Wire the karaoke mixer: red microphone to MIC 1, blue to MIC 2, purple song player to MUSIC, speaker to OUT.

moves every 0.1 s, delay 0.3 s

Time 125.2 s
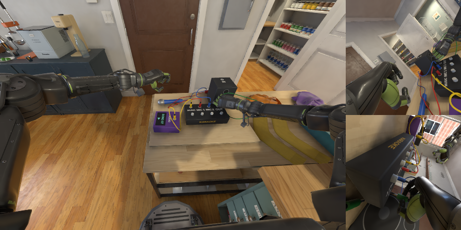C546 R581617395498535593400498499003t519534606i519558608m507545562r490543556l478542550e618555290 L497587387548579538433561458014t517473606i517432608m507456574r490460566l479461560e417541300

hold
hold
hold
hold
R499499499
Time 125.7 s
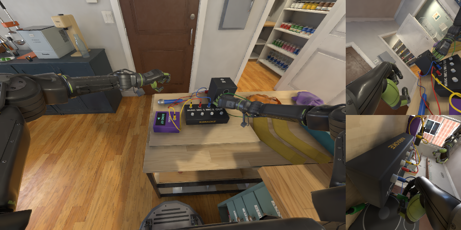C546 R581617395498535593400498499003t519534606i519558608m507545562r490543556l478542550e618555291 L497587387548579538433561458014t517473606i517432608m507456574r490460566l479461560e417541300

R499501499
R499503499
R499505499
R499505499
R499507498t501509496i502489494
R500508498t501511495i502487493
R500509499t502513493i502485491
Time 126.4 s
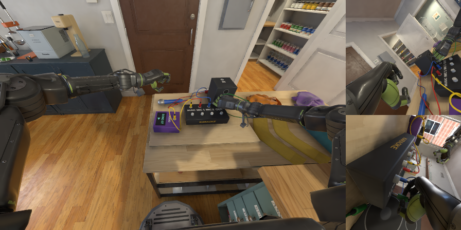C546 R581618396498535594400497499003t519534606i519558607m507545562r490543556l478542550e618556291 L497586388548579538433561458014t517473606i517432608m507456574r490460566l479461560e417541301

R501508499t502516491i501484489
R501509498t503517490i504483489
R501510498t503519489i504481487
R502512498i504481488
R502514498t504518490
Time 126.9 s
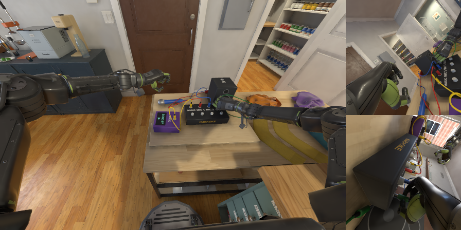C546 R581620396498535594400497499002t518534605i519557607m507545562r490543556l478542550e617558292 L497586388548579538433561458014t517473606i517432608m507456574r490460566l479461560e417541301

R502515498
R502512498
R502512498
R502514498
Rt503518490
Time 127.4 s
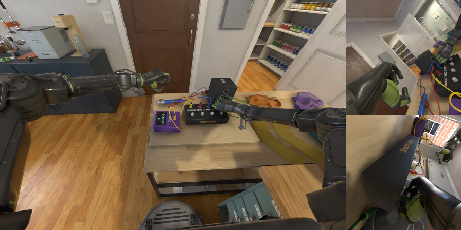C546 R581623396498535594400497499002t517535605i519557607m507545562r490543556l478542550e616560293 L497587388548579538433561458014t517473606i517432608m507456574r490460566l479461560e418541301

hold
hold
hold
R501507498499500499500t503514493i503485491
R500502499t501505498i501494498
